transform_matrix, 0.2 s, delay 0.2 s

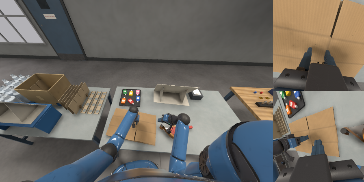R 412 -257 185, 42 41 -81, -29 -79 -54, 0. L 482 -50 59, 0 0 -100, -33 -94 0, 40. Base. Head -9 47. Camera 109 -13 910, 67 -11 -73, -16 -99 0
right matrix: 0.862 -0.287 0.418 0.412 -0.460 -0.788 0.409 -0.257 0.212 -0.545 -0.811 0.185; gripper: 0.000
left matrix: 0.944 -0.329 -0.002 0.482 -0.329 -0.944 0.000 -0.050 -0.002 0.001 -1.000 0.059; gripper: 0.040
base: 0.000 0.000 0.000
head: -0.160 0.822

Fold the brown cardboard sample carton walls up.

right matrix: 0.862 -0.287 0.418 0.413 -0.460 -0.788 0.409 -0.257 0.213 -0.545 -0.811 0.185
left matrix: 0.944 -0.329 0.000 0.482 -0.329 -0.944 -0.002 -0.049 0.000 0.002 -1.000 0.022
